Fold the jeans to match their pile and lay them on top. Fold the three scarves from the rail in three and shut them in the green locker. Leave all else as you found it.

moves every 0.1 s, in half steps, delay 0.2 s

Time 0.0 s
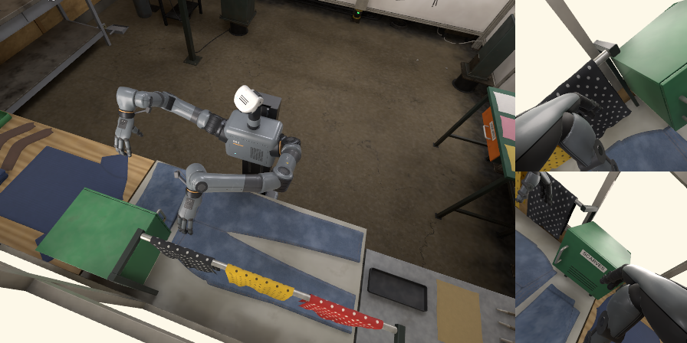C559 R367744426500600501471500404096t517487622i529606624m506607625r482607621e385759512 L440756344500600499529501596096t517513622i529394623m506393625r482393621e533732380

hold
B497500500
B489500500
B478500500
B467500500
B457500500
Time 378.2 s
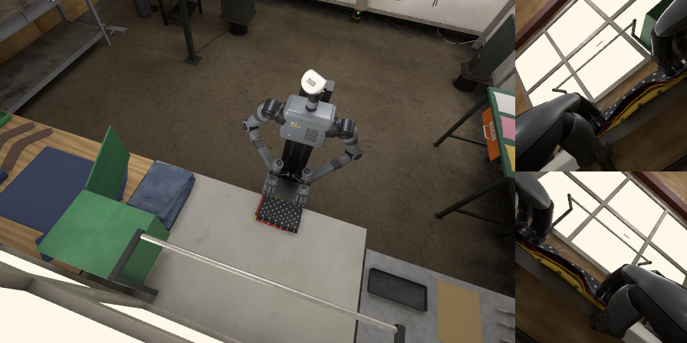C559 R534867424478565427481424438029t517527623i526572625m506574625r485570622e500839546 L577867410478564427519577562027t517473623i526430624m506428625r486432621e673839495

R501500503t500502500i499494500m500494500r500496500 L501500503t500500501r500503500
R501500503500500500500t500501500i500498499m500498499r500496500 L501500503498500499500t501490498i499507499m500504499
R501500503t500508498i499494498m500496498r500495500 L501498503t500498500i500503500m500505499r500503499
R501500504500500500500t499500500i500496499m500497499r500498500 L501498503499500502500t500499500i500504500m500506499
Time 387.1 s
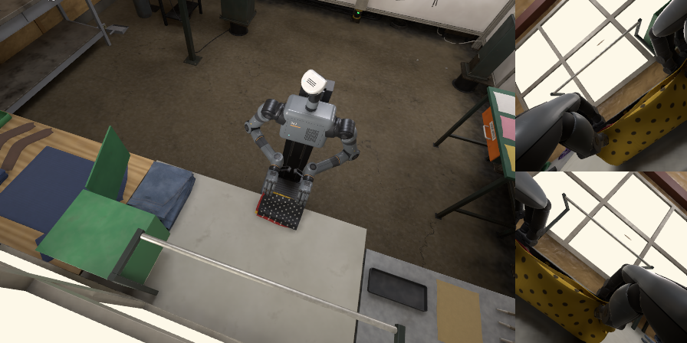C559 R532844418479569431480428434002t514540623i524558626m506560626r487555621e503841544 L575844405479569431520572566002t516460622i525442625m506442626r487452619e668841497

R494472479 L494472479
R494472479503500499500 L492472479503500499500
R494470481 L492470479
R494470481 L494472479
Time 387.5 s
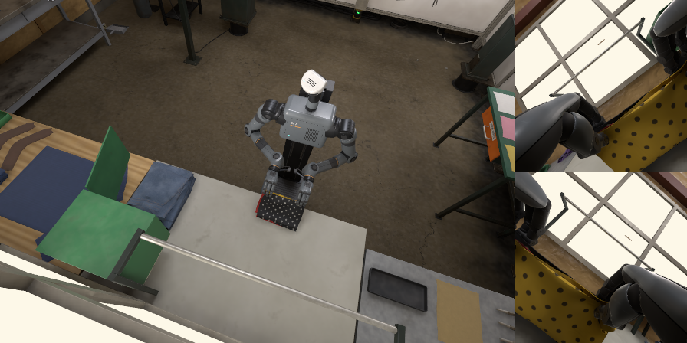C559 R531838414479570432480428433002t514540623i524558626m506560626r487555621e503843539 L574838400478570432520571567002t516460622i525442625m506442626r487452619e665843493

R494472479 L494472481501500498500e489502469
R494472479 L494470481e488502467
R494470481502500501500 L496470482e487504470
R493470483 L496470482e486504472
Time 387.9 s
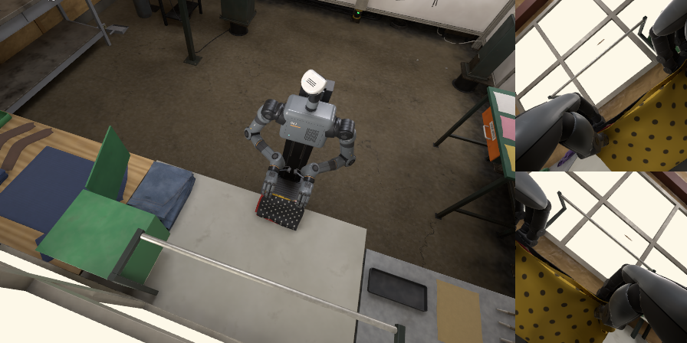C559 R529831409479571432480429432002t514540623i524558626m506560626r487555621e503844532 L573831396479571433521570568002t516460622i525442625m506442626r487452619e661845486

R495470484 L494470481
R496470482 L494470481
R496470482 L496470482
R495470484 L496470482
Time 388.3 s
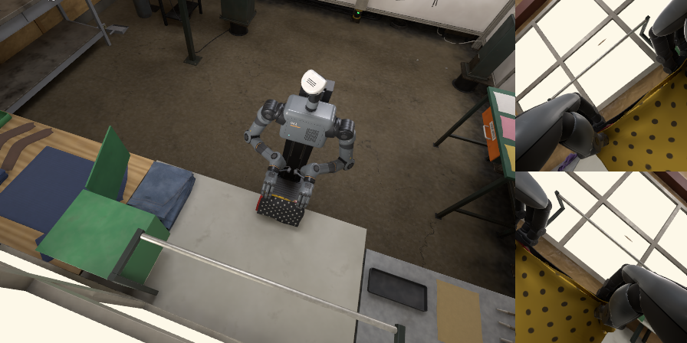C559 R528826405479571433480430432002t514540623i524558626m506560626r487555621e503845525 L572826392479571433521570568002t516460622i525442625m506442626r487452619e658845480

R494472485 L496474486
R496478488e494496475 L496478488
R497484491 L497482491
R498488493 L498488493
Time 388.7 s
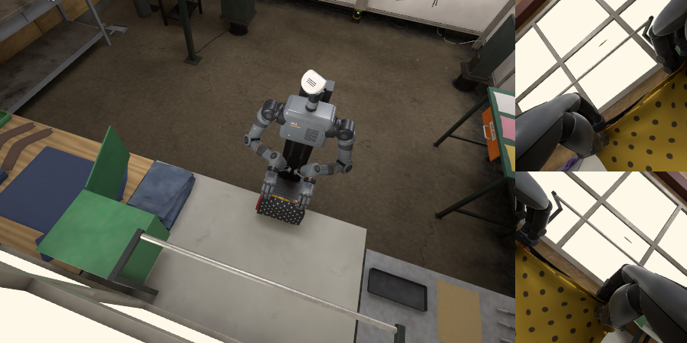C559 R527818401479571433480430432002t514540623i524558626m506560626r487555621e503845518 L570819388479571433521570568002t516460622i525442625m506442626r487452619e654845474

L499494497
R500496500
hold
hold
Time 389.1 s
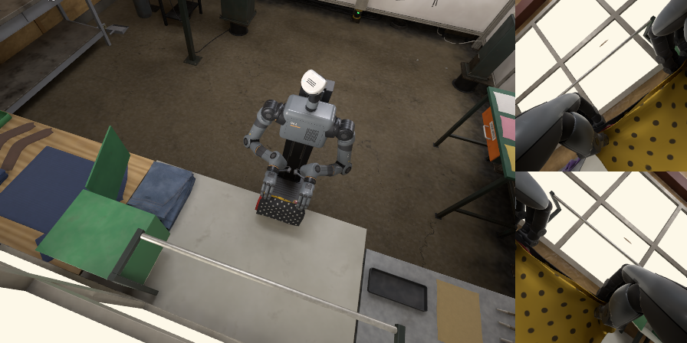C559 R526816399479571433480430432002t514540623i524558626m506560626r487555621e502844515 L570816386479571433521570568002t516460622i525442625m506442626r487452619e653845471

hold
hold
hold
hold
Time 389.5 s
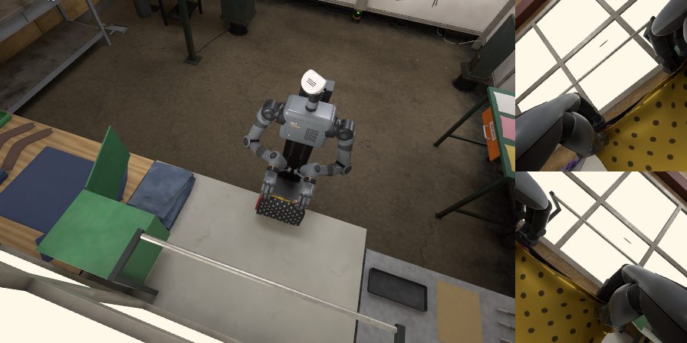C559 R526816399479571433480430432002t514540623i524558626m506560626r487555621e502844515 L570816386479571433521570568002t516460622i525442625m506442626r487452619e652845471

hold
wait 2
L500498500
R500492500e500490500 L500490500e503488497
R500476500e500476500 L500476500e503474497
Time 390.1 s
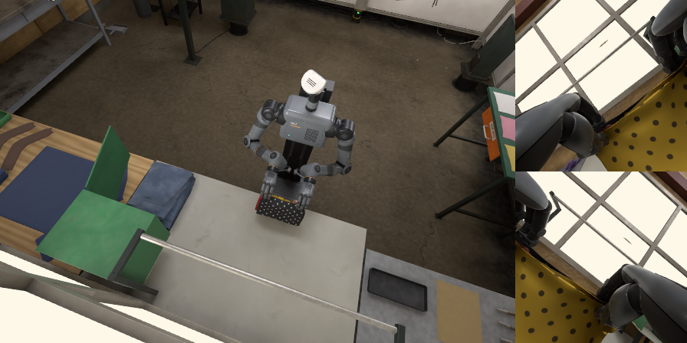C559 R526816399479571433480430432002t514540623i524558626m506560626r487555621e502844515 L570816386479571433521570568002t516460622i525442625m506442626r487452619e653845471

R502462501e500464500 L502462501e503462499
R501452503e501458496 L502452501e499458497
R499446502e500458494 L500446500e496458494
R500452500e501460496 L500454500e497460497
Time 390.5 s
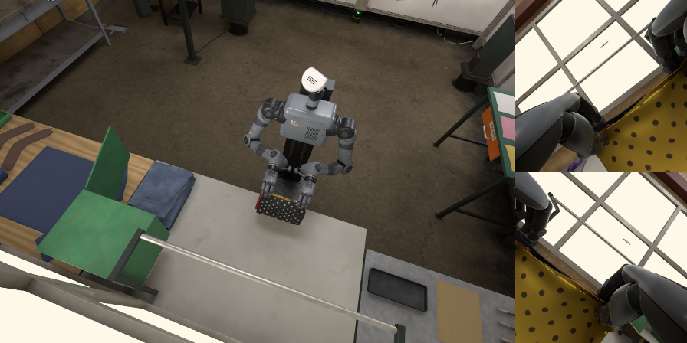C559 R526811399479571433480430432002t514540623i524558626m506560626r487555621e502840515 L570811386479571433521570568002t516460622i525442625m506442626r487452619e653840471

R500460500e500460500 L500462500e499460502
R500460500e500460500 L499460502e500460500
R499460502e499460502 L501460503e500460500
R499460502e499460502 L502460501e502460501
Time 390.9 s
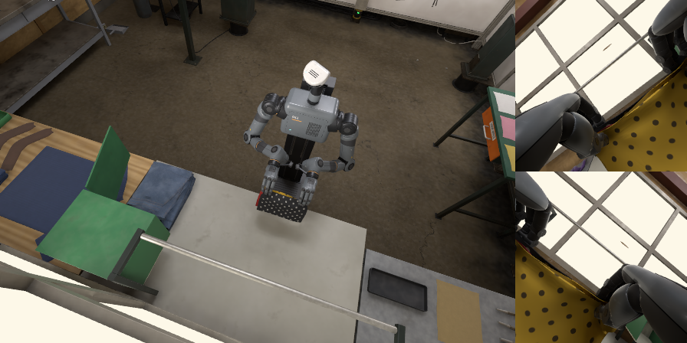C559 R527800399479571433480430432002t514540623i524558626m506560626r487555621e503830514 L570800386479571433521570568002t516460622i525442625m506442626r487452619e652831470

R500460500e500460500 L500460500e500460500
R500462500e500460500 L500460500e500460500
R500466500e499460504 L500466500e503460503
R500478500e499464510 L500476500e506464508
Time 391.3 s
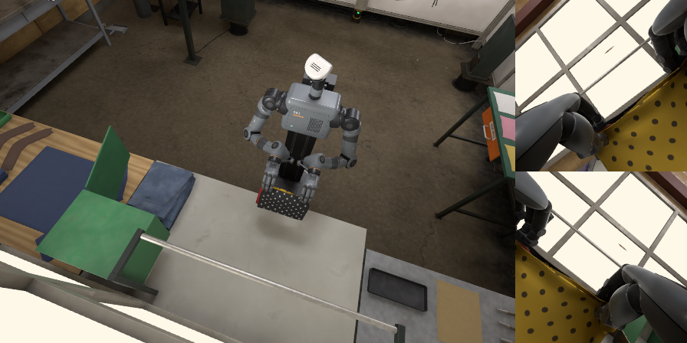C559 R527791399479571433480430432002t514540623i524558626m506560626r487555621e503822514 L570791386479571433521570568002t516460622i525442625m506442626r487452619e652822470

R500490500e500482506
Re499498502
R500500500 L500500500
hold
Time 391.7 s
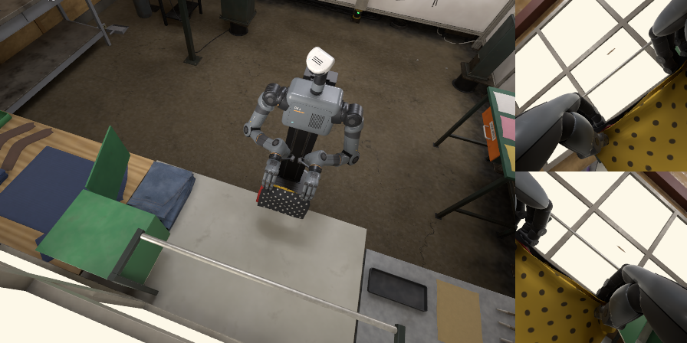C559 R526786399479571433480430432002t514540623i524558626m506560626r487555621e502814515 L570786386479571433521570568002t516460622i525442625m506442626r487452619e653815471

hold
hold
hold
hold
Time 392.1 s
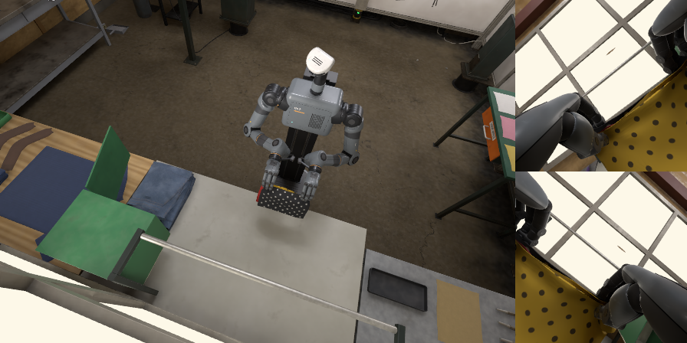C559 R526786399479571433480430432002t514540623i524558626m506560626r487555621e502815515 L570786386479571433521570568002t516460622i525442625m506442626r487452619e653816471

hold
hold
B500500496
B500500489
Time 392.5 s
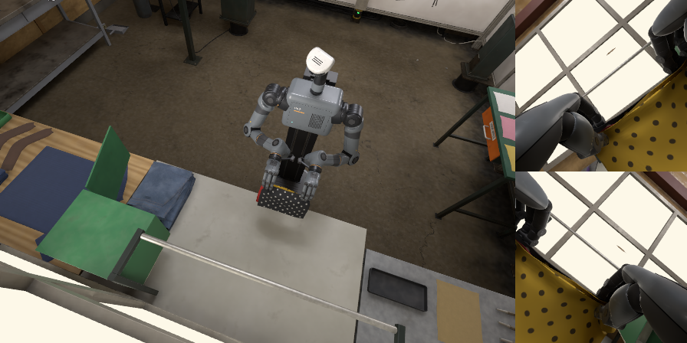C559 R526786399479571433480430432002t514540623i524558626m506560626r487555621e502815515 L570786386479571433521570568002t516460622i525442625m506442626r487452619e653816471

B500500481
B500500474
R497500501 L497500501 B500500468
B500500462
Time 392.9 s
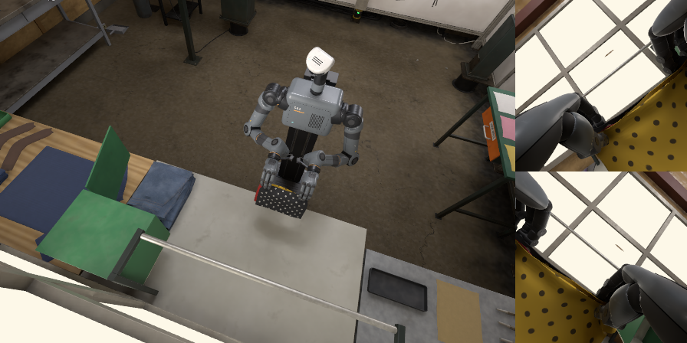C559 R524786400478571434478430432002t514540623i524558626m506560626r487555621e502815517 L567786386478571433522570568002t516460622i525442625m506442626r487452619e651816469

B500500456
R499498502 L499498502 B500500451
B500500446
B500500441
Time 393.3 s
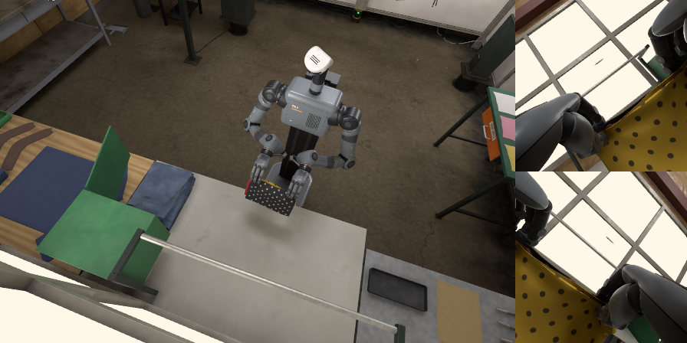C559 R510786409470571437470430435002t514540623i524558626m506560626r487555621e502815527 L551786390470571436530570564002t516460622i525442625m506442626r487452619e645816462

B500500436
R499500502 B500500431
L497498501500502500500 B500500428
R499498502498502499500 B500500425
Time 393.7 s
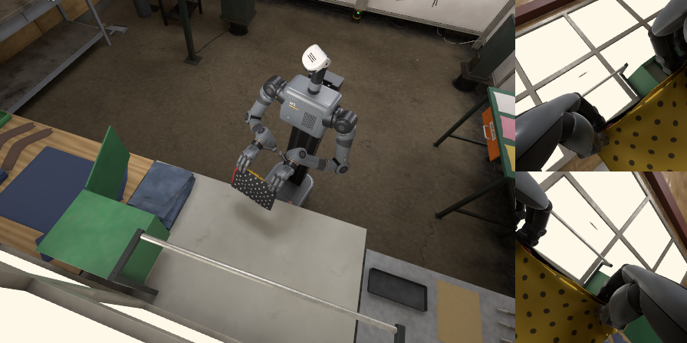C559 R491786425459571443459430441002t514540623i524557626m506560626r487555621e504815542 L527786399459571443541570558002t516460622i525442625m506442626r487452619e633816453

R499498502 L500500500500500500500 B500500422
L502500501 B500500419
B500500417
B500500416
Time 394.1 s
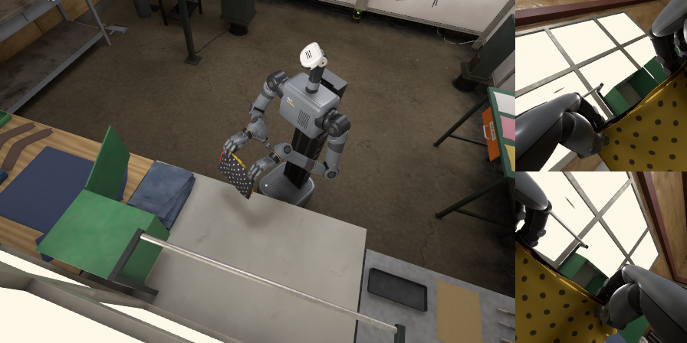C559 R471786450447571454446430453002t514540623i524557626m506560626r487555621e511815561 L501786415447571454554570547002t517460622i525442625m506442626r487452619e616816444

B500500415
B500500416
B500500417
B500500417
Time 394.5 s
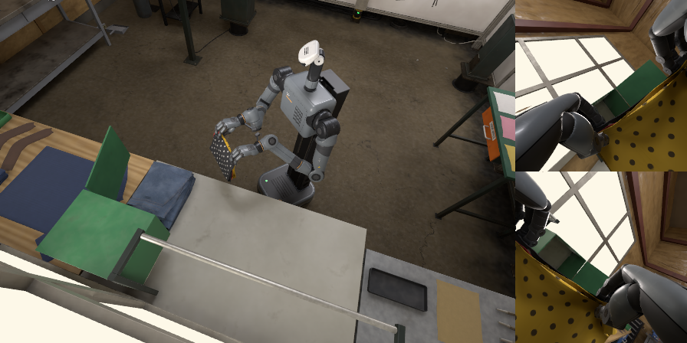C559 R456786482437571469436430468002t514540623i524557626m506560626r487555621e524815579 L476786441437571469564570532002t517460622i525442625m506442626r487452619e595816440

B500500419
B500500421
B500500424
B500500427
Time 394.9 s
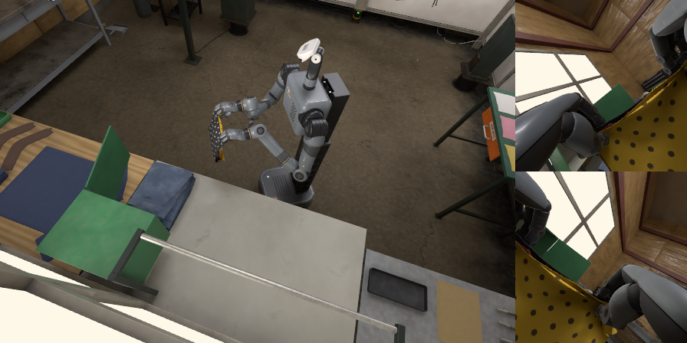C559 R450786516431571485431430485002t514540623i524557626m506560626r487555621e540815593 L459786471431571486570570515002t517460622i525441625m506442626r487452619e574816440

B500500432
B500500436
B500500440
B500500445
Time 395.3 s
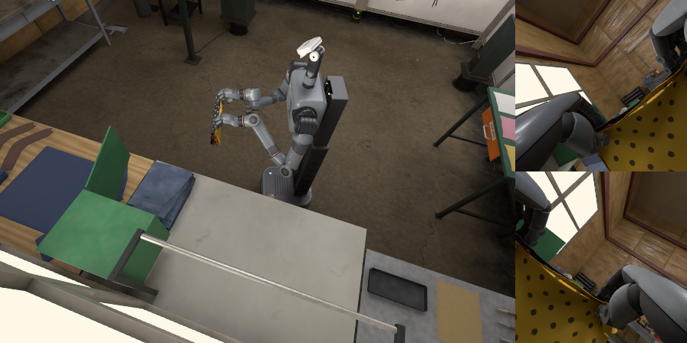C559 R452786547430571501429430501002t513540623i524557626m506560626r487555621e557815602 L451786501430571501571570499002t517460622i525441625m506442626r487452618e556816445

B500500452
R501500498 L501500498 B500500457
B500500463
B500500469
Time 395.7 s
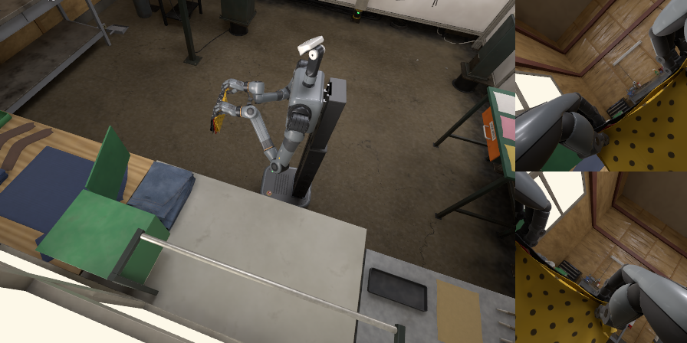C559 R458786569431571513430430513002t513540623i524557626m506560626r487555621e571815606 L450786525431571513570570487002t517460622i525441625m506442626r487452618e544816452

R501498498 L501498498 B500500476
B500500482
R499498497 L499500496 B500500489
B501500495
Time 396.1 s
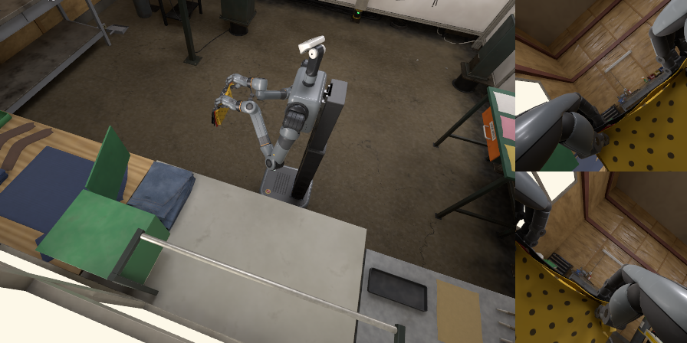C559 R463786582432571520432430520002t513540623i524557626m506560626r487555621e579815607 L451786538433571520568570480002t517460622i525441625m506442626r487452618e537816456

B508500499
B523500500
L495502503 B536500501
B541500500
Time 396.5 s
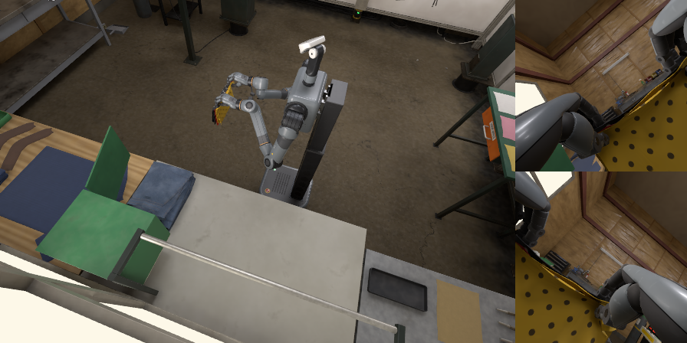C559 R464786584433571521432429521002t513540623i524557626m506560626r487555621e579815607 L450786541433571522568570479002t517460622i525441625m506442626r487452618e534816457

B536500500
B523500500
hold
hold
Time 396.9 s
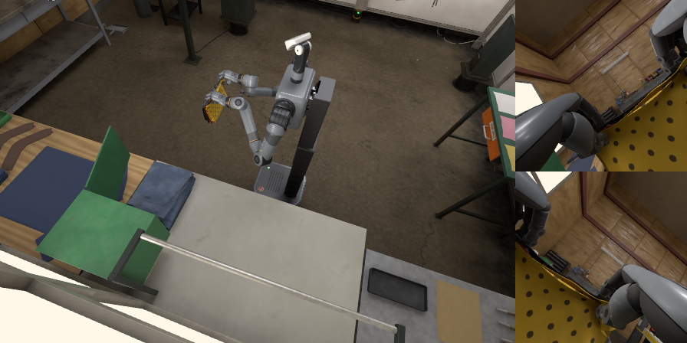C559 R446787590433572521432430522002t513540623i524557626m506560626r487555621e564815612 L433787547434572521568570478002t517460622i525441625m506442626r487452618e519816462

B499500500
R503498499500498500500 B501500500
B503500500
B504500500
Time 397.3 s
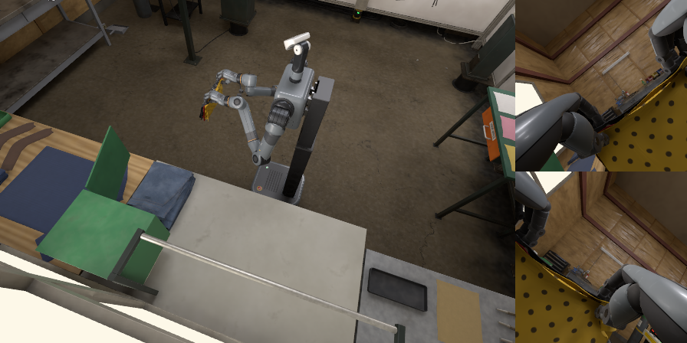C559 R447785589433571522433429521002t513540623i524557626m506560626r487555621e562815613 L434786546433571522568571479002t517460622i525441625m506442626r487452618e517816463

B504500500
B504500500
B505500500
B505500500
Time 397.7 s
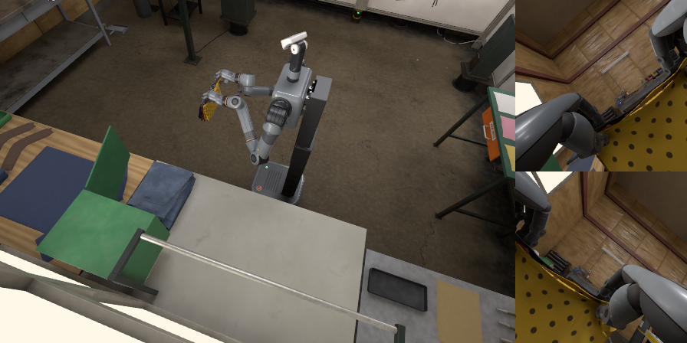C559 R444787590433571521432430521002t513540623i524557626m506560626r487555621e560815613 L430787547433572521568570479002t517460622i525441625m506442626r487452618e516816463

B506500500
B507500500
B507500500
B507500500
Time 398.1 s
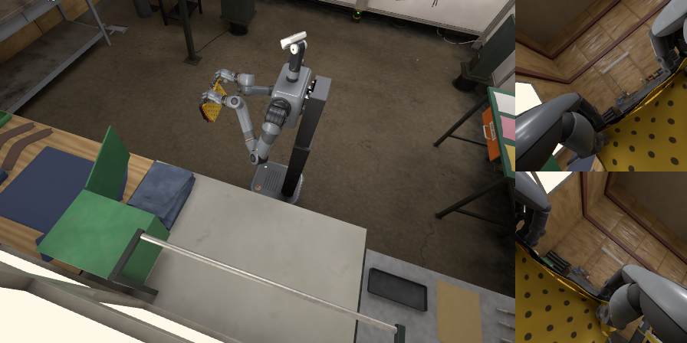C559 R442786591433571521432430521002t513540623i524557626m506560626r487555621e558815614 L429786548433571521568570479002t517460622i525441625m506442626r487452618e514816464

B508500500
B508500500
B508500500
B509500500
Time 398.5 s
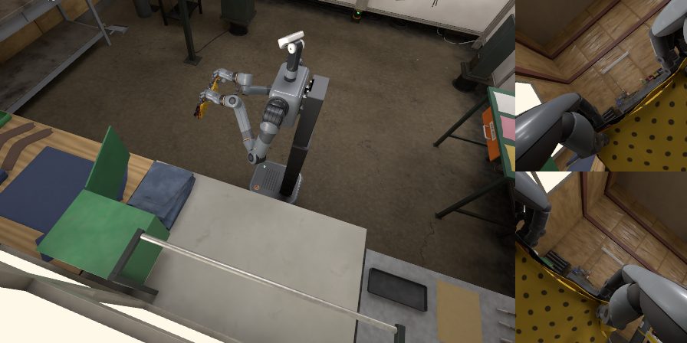C559 R439786592433571521432430521002t513540623i524557626m506560626r487555621e555815615 L426786549433571521568570479002t517460622i525441625m506442626r487452618e510816465

B510500500
R502500501 B510500500
B510500500
B510500500
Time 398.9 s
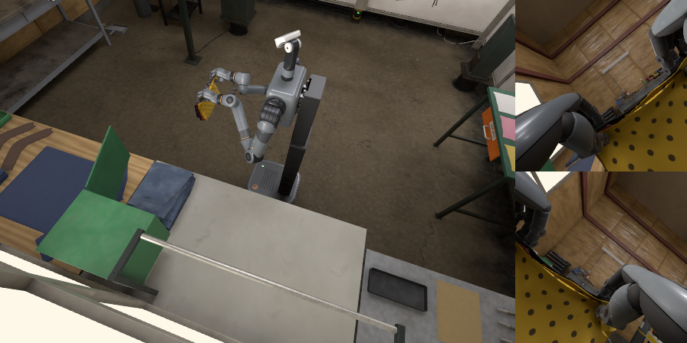C559 R436786593433571521432430521002t513540623i524557626m506560626r487555621e551815616 L422786550433571521568570479002t517460622i525441625m506442626r487452618e507816466

B510500500
B510500499
B511500499
B511500500
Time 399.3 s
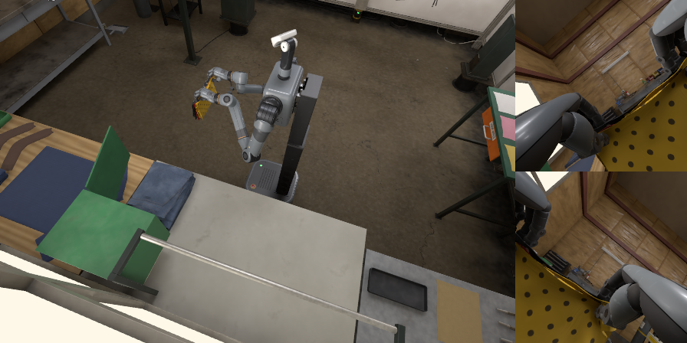C559 R431786594433571521432430521002t513540623i524557626m506560626r487555621e547815618 L418786551433571521568570479002t517460622i525441625m506442626r487452618e502816467

B511500500
B511500500
B511500500
B510500500
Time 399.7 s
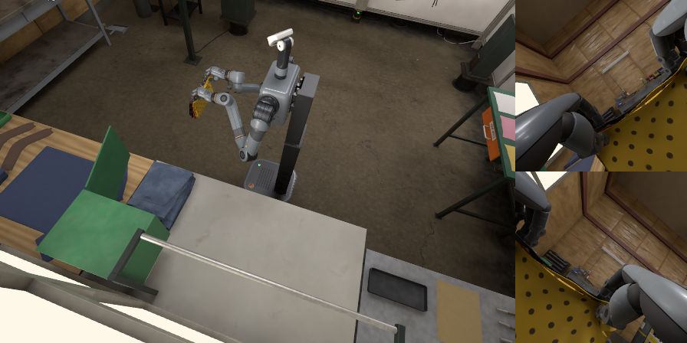C559 R427786596433571521432430521002t513540623i524557626m506560626r487555621e543815619 L413786553433571522568570479002t517460622i525441625m506442626r487452618e498816469

B510500500
B511500500
B511500500
B510500500
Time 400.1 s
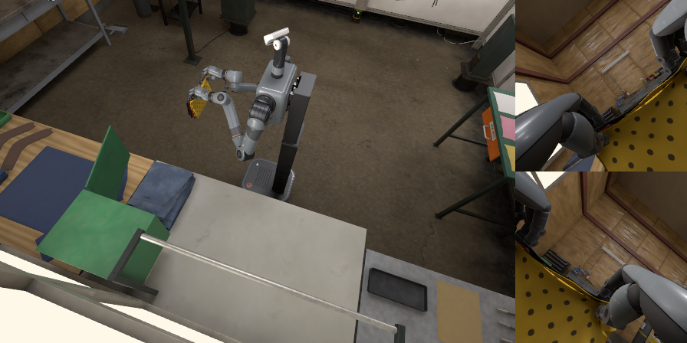C559 R422786597433571521432430521002t513540623i524557626m506560626r487555621e538815620 L409786554433571522568570479002t517460622i525441625m506442626r487452618e493816470

B509500500
B509500500
B510500500
B510500500
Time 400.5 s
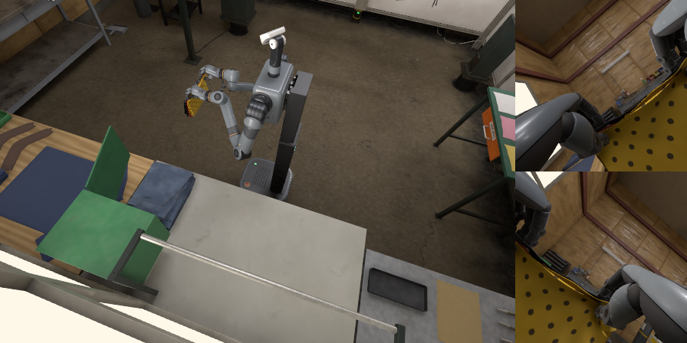C559 R418786599433571521432430521002t513540623i524557626m506560626r487555621e534815622 L404786556433571522568570479002t517460622i525441625m506442626r487452618e489816472

B509500500
B508500500
B508500500
B507500500
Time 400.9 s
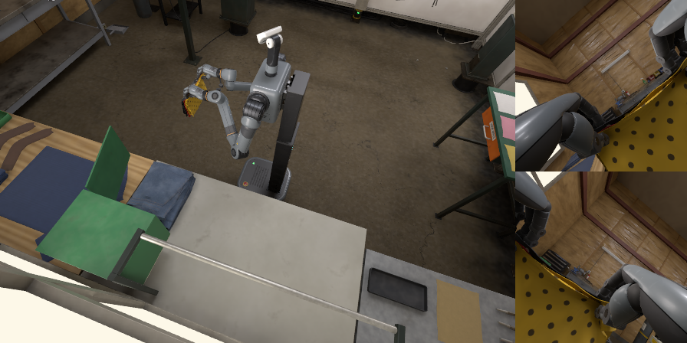C559 R414786600433571521432430521002t513540623i524557626m506560626r487555621e530815623 L400786557433571522568570479002t517460622i525441625m506442626r487452618e485816473

B507500500
B506500500
B506500500
B505500499
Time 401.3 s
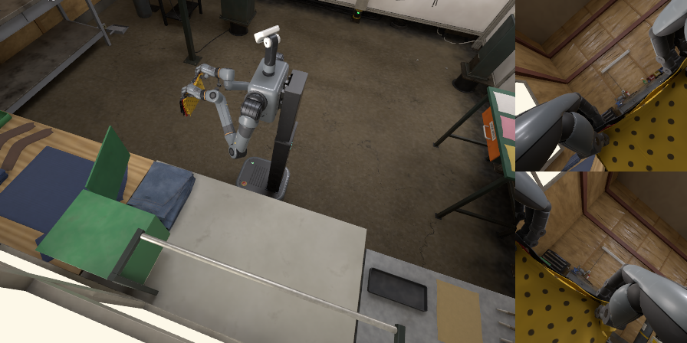C559 R411786601433571521432430521002t513540623i524557626m506560626r487555621e527815624 L397786558433571522568570479002t517460622i525441625m506442626r487452618e482816474

B505500499
B504500500
B504500500
B503500500
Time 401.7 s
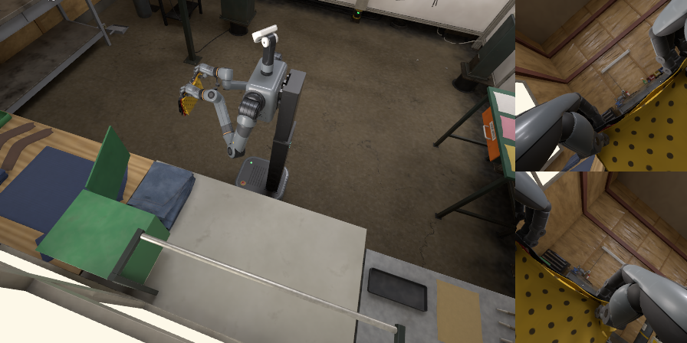C559 R409786602433571521432430521002t513540623i524557626m506560626r487555621e525815625 L395786559433571522568570479002t517460622i525441625m506442626r487452618e479816475

B503500500
hold
hold
B501500500
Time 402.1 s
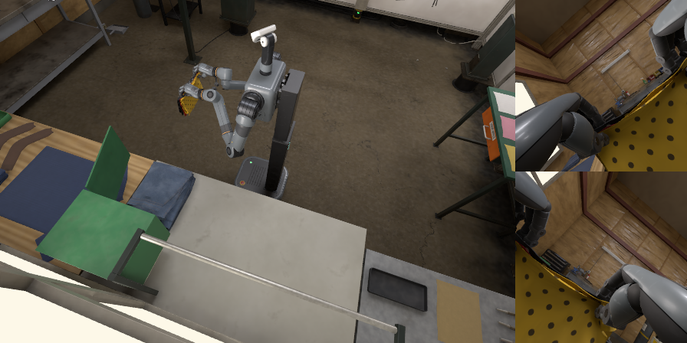C559 R407786602433571521432430521002t513540623i524557626m506560626r487555621e523815625 L394786559433571522568570478002t517460622i525441625m506442626r487452618e478816475

hold
B501500500
B502500500
B504500500
